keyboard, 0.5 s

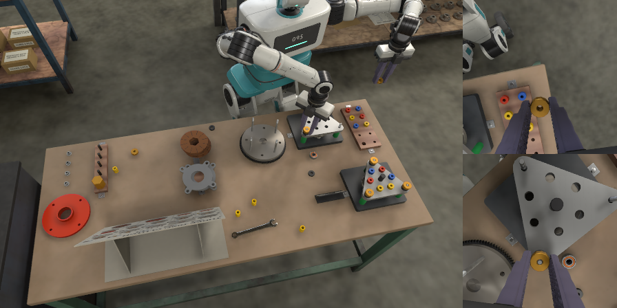R 302 1052 794, 0 100 1, 79 1 -61, 29. L 616 983 998, 0 100 0, 99 0 14, 29. Base. Camera 1157, 0 84 54, 100 0 0

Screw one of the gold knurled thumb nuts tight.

R> r1 z15 L> x29
